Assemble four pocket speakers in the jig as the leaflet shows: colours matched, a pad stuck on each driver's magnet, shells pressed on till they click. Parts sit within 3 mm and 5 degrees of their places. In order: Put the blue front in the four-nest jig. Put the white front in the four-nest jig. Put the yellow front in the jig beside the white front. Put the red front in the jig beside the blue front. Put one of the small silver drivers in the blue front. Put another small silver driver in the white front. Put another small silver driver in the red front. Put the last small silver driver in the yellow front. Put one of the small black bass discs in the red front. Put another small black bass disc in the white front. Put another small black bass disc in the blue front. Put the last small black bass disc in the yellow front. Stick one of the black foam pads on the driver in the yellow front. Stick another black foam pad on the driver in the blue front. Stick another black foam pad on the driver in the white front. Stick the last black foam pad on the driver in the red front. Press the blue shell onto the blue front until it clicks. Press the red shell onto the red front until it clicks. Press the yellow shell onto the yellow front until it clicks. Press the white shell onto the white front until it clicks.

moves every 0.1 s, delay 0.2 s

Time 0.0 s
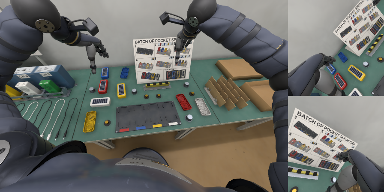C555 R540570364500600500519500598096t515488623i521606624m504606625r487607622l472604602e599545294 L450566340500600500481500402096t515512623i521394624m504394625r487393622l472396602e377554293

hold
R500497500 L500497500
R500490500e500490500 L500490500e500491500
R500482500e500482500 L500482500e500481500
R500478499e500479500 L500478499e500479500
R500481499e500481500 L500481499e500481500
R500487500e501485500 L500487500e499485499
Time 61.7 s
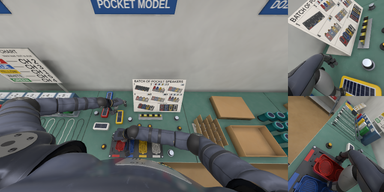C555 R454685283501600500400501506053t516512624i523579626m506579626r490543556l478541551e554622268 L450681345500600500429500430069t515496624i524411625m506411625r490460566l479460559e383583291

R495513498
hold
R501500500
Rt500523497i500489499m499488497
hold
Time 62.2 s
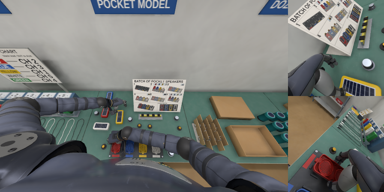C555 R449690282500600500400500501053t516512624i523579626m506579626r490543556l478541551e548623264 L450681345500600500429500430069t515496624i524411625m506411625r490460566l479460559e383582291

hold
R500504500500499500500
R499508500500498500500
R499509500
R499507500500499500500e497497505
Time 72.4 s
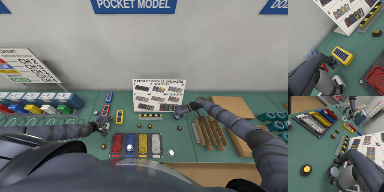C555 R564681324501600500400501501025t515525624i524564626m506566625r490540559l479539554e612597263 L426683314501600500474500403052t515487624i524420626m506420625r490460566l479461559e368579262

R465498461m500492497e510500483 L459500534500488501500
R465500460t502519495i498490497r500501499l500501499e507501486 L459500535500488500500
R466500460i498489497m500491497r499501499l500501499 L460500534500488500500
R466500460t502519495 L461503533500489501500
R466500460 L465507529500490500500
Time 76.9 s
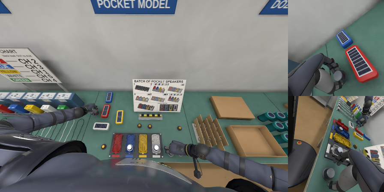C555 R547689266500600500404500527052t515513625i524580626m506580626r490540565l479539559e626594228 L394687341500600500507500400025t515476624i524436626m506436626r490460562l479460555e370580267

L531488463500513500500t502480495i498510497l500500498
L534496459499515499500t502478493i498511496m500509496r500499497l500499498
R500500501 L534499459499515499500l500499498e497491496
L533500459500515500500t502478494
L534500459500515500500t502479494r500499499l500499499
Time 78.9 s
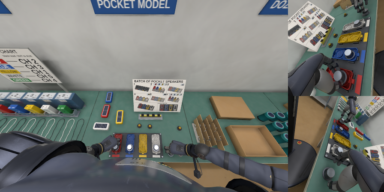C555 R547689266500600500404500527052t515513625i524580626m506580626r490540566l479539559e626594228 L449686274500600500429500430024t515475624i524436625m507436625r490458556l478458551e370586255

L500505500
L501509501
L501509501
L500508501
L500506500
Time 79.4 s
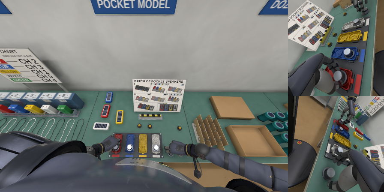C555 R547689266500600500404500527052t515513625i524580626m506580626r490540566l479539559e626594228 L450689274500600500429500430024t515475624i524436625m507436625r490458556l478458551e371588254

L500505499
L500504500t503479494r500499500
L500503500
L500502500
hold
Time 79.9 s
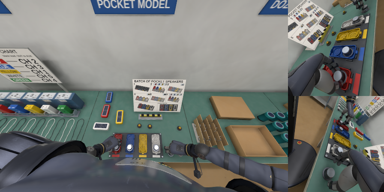C555 R547689266500600500404500527052t515513625i524580626m506580626r490540566l479539559e626594228 L450692275500600500429500430024t516475624i524436625m507436625r490457556l478458551e372590254

hold
R500507499t500504500i500495500m500495500 L500499500500499500500t501484496i499509498m499507498
R500513499t500505500i500494500 L500499500500498500500t500494499i500503499m500502499
R500513499t500505500m500495500 L500499500500497500500t500501500i500499500m500499500
R500510500t500505500i500493500m500494500 Lt500502500i500498500m500498500
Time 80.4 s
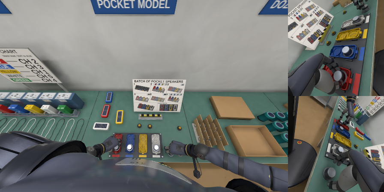C555 R547692266500600500404500526046t515516625i524577626m506577626r490540566l479539559e625596229 L449692274500600500430500429025t516476624i524436626m506436625r490457556l478458551e372590253

R500506500t500504500i500493500m500495500 L500499500500498500500t500503500i499497500m500497500
Rt500505500i500493500m500494500 L500497500500498500500t500504500i499496500m500496500
Rt500505500i500493500m500494500 L498488500t500507500i500491500m500491500r500502503l500501501
Rt500505500i500493500m500494500 L492479501t499504500r500501503l501502505
Rt500505500i500498500m500494500 L475480502500501500500t499501500r500502507l500501504
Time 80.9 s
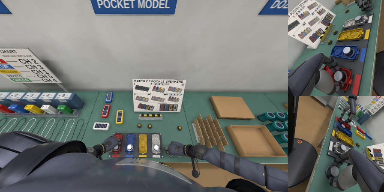C555 R547695266500600500404500527032t515522625i524568626m506570626r490540566l479539559e624597230 L450691274500600500432500426034t516480625i523431626m506431625r490457556l478458551e372590253

Rt500501500i500499499m500497500 L458487502500502500500m500498500l500501503
Rt501509498i499493498m500497498 L450498502500503500500r500500504l500500502
Rt501516496i498489497m500494497r500500497l500500498 L452509501500503500500r500500502
Rl501500497 L466517501r500500502l501500502
R500498500t502516496m500493498r500500497 L482520501500501500500
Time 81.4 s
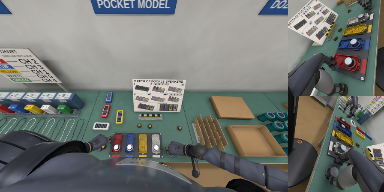C555 R547695266500600500404500527026t515524625i524564626m506565626r490540566l479539559e624597230 L431684275500600500430500429043t515482625i524424626m506424625r490459564l478460556e366574255

R500490500t502516496r500500497l501501498 L494513500l500500502
R499481500i499490497m499492497l500500498 L499505499l500500502
R491473501t502517496r500500497l500500498
R480468503r500500497l500500498 L500500500
R466475505t503518495i498490497l500501498
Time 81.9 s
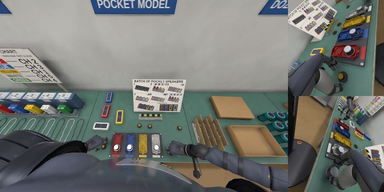C555 R545687266500600500404500527025t514525625i525564626m506565625r490540560l479539555e625595228 L424691275500600500429500430043t515482625i524424626m506424625r490459566l478461559e366574254

R455486507i498489497r500501498l500501498
R450494509t503519495r500501498l500501498
R449498509m500492497
R449500508r499501499l500501499
R450501507t502521494i497487496m500491496e462531517
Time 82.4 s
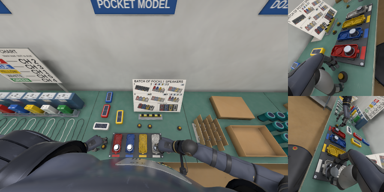C555 R523680270500600500404500527024t515525625i525564626m506565625r490541557l478541552e614609231 L424691275500600500429500430043t515482625i524424626m506424625r490459566l478461560e366574254

R452503507r500501499
R456507508r500502499
R468512505
R482515502
R493510500
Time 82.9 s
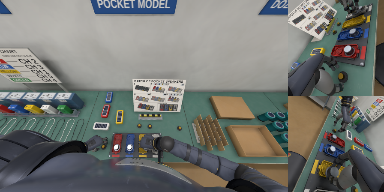C555 R500682274500600500404500527024t514525625i524564626m506565625r490543556l478542551e598621238 L424691275500600500429500430043t515482625i524424626m506424625r490459566l478461560e366574254

hold
R501500500
hold
R500501500
R500505500
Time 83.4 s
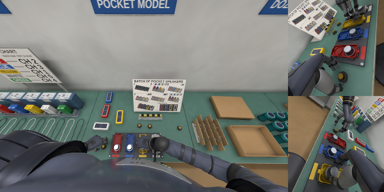C555 R497686274500600500404500527024t514525625i524564626m506565625r490543556l478542551e592624239 L424691275500600500429500430043t515482625i524424626m506424625r490459566l478461560e366574254

R500510500
R500511499
R500508499
R500506500
R500505500
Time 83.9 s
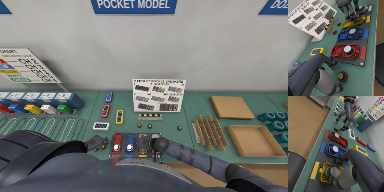C555 R497690274500600500404500527024t514525625i524564626m506565625r490543556l478542551e592624238 L424691275500600500429500430043t515482625i524424626m506424625r490459566l478461560e366574254

R500504500
R500504500
hold
hold
hold
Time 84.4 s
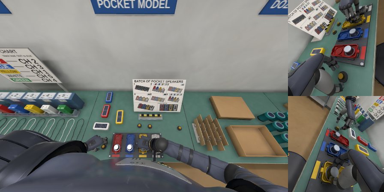C555 R497692274500600500404500527024t514525625i524564626m506565625r490543556l478542551e591624238 L424691275500600500429500430043t515482625i524424626m506424625r490459566l478461560e366574254

R501500500500501500500t501511497i499494498m500496498 L500506501t500494500i500507500m500505500
R501500500500502500500t500499500i500499500m500499500 L501512501e503510500
R500500500500502500500t500499500i500502500m500501500 L501512500i500507500m500505500
R500499500500502500500t500498500i500503500m500503500 L500509501t500495500i500507500m500505500
R500499500500502500500t500497500i500504500m500504500 L501506500t500496500i500507500m500505500
R501497500500502500500t501493500i500510500m500508500r500499502l500499501 L500502500t500495500i500507500m500505500
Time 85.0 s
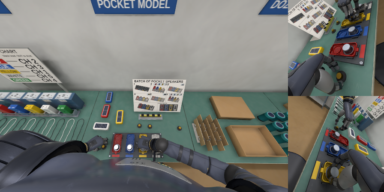C555 R497692274500600500404500529028t514523625i524565626m506566625r490543556l478542551e591625237 L425695276500600500429500430031t515477625i524432626m506430625r490459566l478461560e367578253

R502488501500502500500t501494500i500510500m500508500r500496503l500500503 Lt500495500i500507500m500505500
R507479503500502500500t501497500i500507499r500499505l500499503 Lt500495500i500507500m500505500
R522480510500504500500i500502499r500499503l501498506 Lt500495500i500507500m500506500
R537486518500507500500t500501500r500501505 Lt500499500i500503499m500506500
R546492522500508500500l500500503 Lm500506500
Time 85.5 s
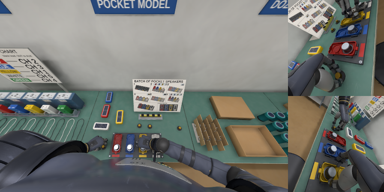C555 R499686275499600500406500533044t515517625i524576626m506576625r490541560l478541554e595623236 L425696276500600500429500430015t515470625i524442627m506438626r490459566l478461560e367579253

R548497523500508500500r500501503l500500502 Lm500506500
R549500524500509500500r500500502 Lt500494499i499504499m500501499
R549500524500509500500 Lt501488497i498506498m500502498r500500499l501500499
R548500523500509499500 Lt501485496i498507498m500503497r500500497l501500497
R549500523500509499500r500499501 L500498500m500505498
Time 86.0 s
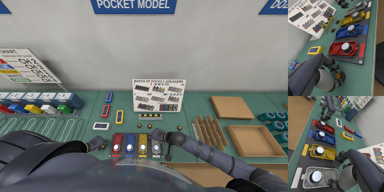C555 R524683287500600500412500547043t515518625i524576625m506576625r490541565l478539559e611611234 L424696276500600500429500430012t515471625i524443626m506443626r490459566l478461559e367579253

R549500523500509500500 L500491500t501488497i499508498m499505498r500500497l501500497
R549501524500509500500 L502482501r500500497l501500498
R548500524500509500500 L508472505m499506497l500500498
R548501523500508500500 L517468509t503487496i498507497r500500497l500500498
R547506522500508500500 L530475515l500500498
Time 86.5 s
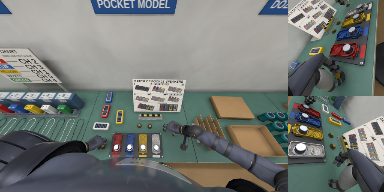C555 R550683300500600500421500561043t515518625i524576625m506576625r490540566l478539559e621600235 L425691276500600500429500430011t514469625i525444626m506442626r490460561l479460555e366573255

R543511520500508500500 L540487520t503486496r500499497l500499498
R529517514500505500500 L543498522l500499498
R515519507500503499500 L539506521i498508497r500499498
R505513502 L528513514m500506497r500499498l500499499
L515515508t503485496l500499499
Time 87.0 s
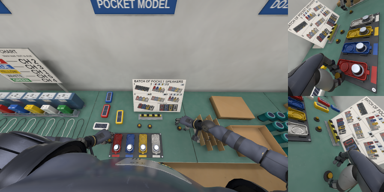C555 R571689310500600499429500571043t515518625i524576625m506576625r490540566l478539559e622597237 L443683286500600500429500430010t514469624i525444626m506442625r490459557l478459552e369581259

L506510503t503484495i497509497m500507497r500499499
Lr499499499
hold
L500500500
L500501500
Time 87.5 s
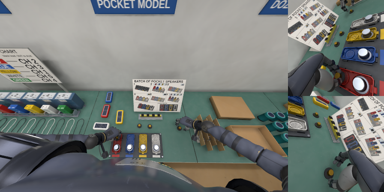C555 R572691310501600500430501571043t515518625i524576625m506576625r490540566l478539559e622598238 L449687289500600500429500430010t515468624i524444626m506442625r490458556l478458551e372587260

L501506499
R500500500 L502510499
L502510499
L500508500
L500506500
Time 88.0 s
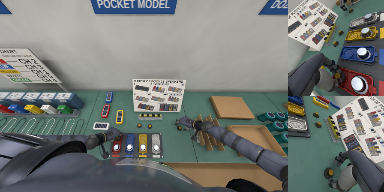C555 R572691310501600500430501571043t515518625i524576625m506576625r490540566l478539559e622598238 L450690288500600500429500430010t515468624i524444626m506442625r489457556l478458551e373589259

L500505500
L500504500
L500504500
hold
hold
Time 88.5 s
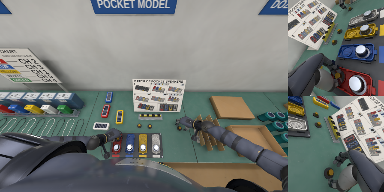C555 R572691310501600500430501571043t515518625i524576625m506576625r490540566l478539559e622598238 L450693288500600500429500430010t515468624i524444626m506442625r489457556l478458551e374592259

hold
R500507500500500501500t500505500i500496500m500496500 L499500500500499500500t502488497i498507498m500505498
R500513499501500501500i500495500m500495500 L499500500500498500500t501496499i499502499m500502499
R500513499t500505500m500495500 L500500500500498500500t500501500i500499500m500499500
R500509500t500505500i500496500m500495500 L500500500500498500500t500502500i500498500m500498500
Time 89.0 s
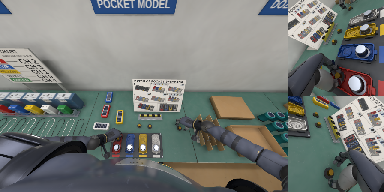C555 R572692310500600500430500571042t515519625i524575625m506575625r490540566l478539559e622598238 L450694289500600500429500429010t515469624i524444626m506442625r489457556l478458551e374592258

R500505500t500505500i500496500m500495500 L500499500500497500500t500503500i500497500m500497500
Rt500505500i500496500m500495500 L500497500t500504500i500496500m500496500
Rt500505500i500496500m500495500 L501488500500499500500t501512500i500486499m500487500r500500503l501502502
Rt500505500i500496500m500495500 L505478503t501512500i500485499m500486500r500501503l501503503
Rt500505500i500496500m500495500 L518476512t500506500m500490500r501502507l500501504e501496517
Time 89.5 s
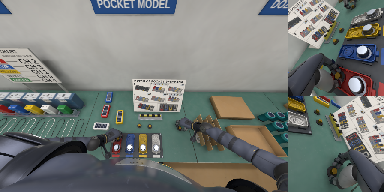C555 R572696310500600500430499571025t515527625i524567625m506566625r490540566l478539559e620600238 L450693288500600500432500426019t514473625i524439626m506438625r489457556l478458551e373591258

R500500500t500505500i500496500m500495500 L532481522500501500500i500496500r500501504l500501503
Rt500505500i500496500m500495500 L541489528500502500500t500498500
Rt500500499i500496500m500500499 L545496529r500500502l501500502
Rt500500499i500495500m500501499 L546499530500502500500l501500502
Ri500495500 L545500530500502500500r500500502
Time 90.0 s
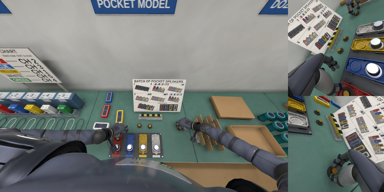C555 R572696310500600501430499571014t515532625i524561625m506560626r490540566l478539559e620600238 L464683298500600500431500427040t515481625i524426625m506426625r490459562l478461556e380597268

Rt500508498i499499499m500496499 L543505529500502500500r500500502l500500502
R500498500t501514497i499498499m500494499r500500497l501500498 L540510526r500500502
R500490500t501510498i499500499m500496499 L528516518500501500500l500500502
R498480499t501509498i499497499m500496499r500500497l501501497 L514519509e518510507
R488470495t501509497i499495498m500494497r500500497 L504513503
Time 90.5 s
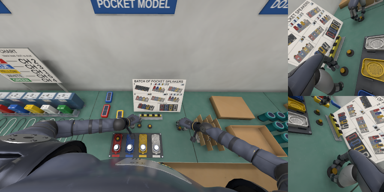C555 R572695310500600500430499571012t515534624i524560626m506560625r490540564l479539558e621599238 L487686313500600500429500429039t515480625i524426626m506426625r490459565l478461559e397610280

R477467491t501510497i499494498l501500498
R464476485499499500500r500500497l500500498
R455488481t501512497m499494498r500500497l500500498
R450496480l500500498
R450499479r500501497l500501498
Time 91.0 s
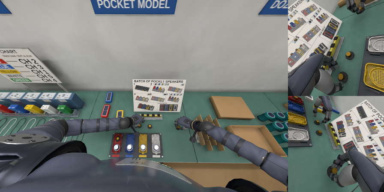C555 R560682305500600500429500571012t516534624i524560625m507560625r490540560l479540555e622600233 L489691315500600500429500430039t515480625i524426626m506426625r490459566l478461560e399611281

R450500479t501512496i499494498m500493497l500501498
R450500479
R451503479r499501499l500501499
R455507482l500501499
R467512487r500501499
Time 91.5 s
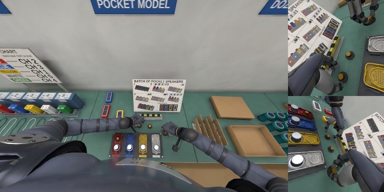C555 R533682294500600500429500571011t516534624i524560625m506560625r490541557l478541552e608614227 L489691315500600500429500430039t515480625i524426626m506426625r490459566l478461560e399611281

R481516492
R492511496
Rt500513496m500493497r499501500
Ri498493498
Rt501514496
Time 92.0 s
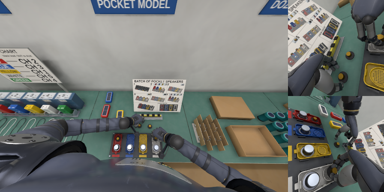C555 R521687288500600500429500571011t516534624i524560625m506560625r490542556l478542551e600620225 L489691315500600500429500430039t515480625i524426626m506426625r490459566l478461560e399611280

R500501500
R501506499
R501511498
R501511498
R500508500501501500500
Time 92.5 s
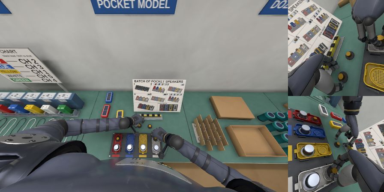C555 R521689288500600500429500571011t515534625i524560625m506560625r489543556l478542551e600621225 L489691315500600500429500430039t515480625i524426626m506426625r490459566l478461560e399611280

R500506500
R500505500
R500504500
R500504500
hold
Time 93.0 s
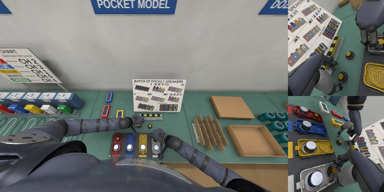C555 R521693288500600501430499571011t515534625i524560625m506560625r489543556l478542551e599621224 L489691315500600500429500430039t515480625i524426626m506426625r490459566l478461560e399611280

hold
hold
hold
Rt500510497i499495499m500494498 L500506500t500495500i500505500m500505500
R500500500499502499500t500504499i500498499m500498499 L500512500t500494500
Rt500499500i500501500m500501500 L500513500i500506500m500505500
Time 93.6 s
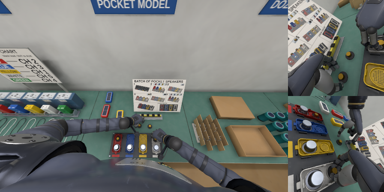C555 R521694288500600501430499571011t515534625i524560625m506559625r489543556l478542551e598622224 L489691315500600500429500430039t515480625i524426626m506426625r490459566l478461560e399611280

R500500500500502500500t500498500i500502500m500502500 L500509501t500495500i500506500m500505500
R501500500500503500500t500497500i500504500m500503500 L500505501t500495500i500506500m500505500
R501497500t500496500i500504500m500505500 Lt500495500i500506500m500505500
R501487500500501500500t500486500i500512500m500514500r500499502l500498504 Lt500495500i500506500m500506500
R503477503t500485500i500510500m500515500r500498506l500499503 Lt500495500i500506500m500506500
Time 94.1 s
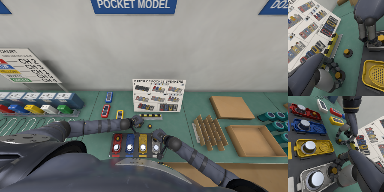C555 R521693288500600500433500574017t515531625i524564625m506563625r489543556l478542551e597622222 L489696315500600500429500430019t515471625i524437626m506435626r490459566l478461560e401613279

R511473514500499500500t500491500m500508500r500499504l501498506 Lt500497500i500506500m500506500
R519475525500497500500t500498500m500501500l501500503 Lt500500499i499501499m500506499
R521483526500496500500r500500502l500500503 Lt500496499i499503499m500501499
R517491522l500500502 Lt501489497i499505498m500502498r500500499l500500499
R509497512500499501500r500500502 Lt501485496i499507498m500503498r500500497l501500497
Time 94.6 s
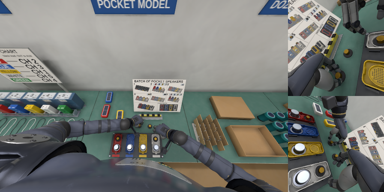C555 R528681296500600500431500572040t515519625i524574625m506574625r490541561l478540557e605617229 L489696315500600500429500430013t515470625i524441626m506442625r490459566l478461560e401613279

R503499503r500500502 L499498499
Rr500500502l501500501 L500490499t501488497r500500497l501499497
Rr500500502 L499480498m500505498r500500497l501499497
L494471491
Rl500499501 L488468481t502489497r500500497l500500498
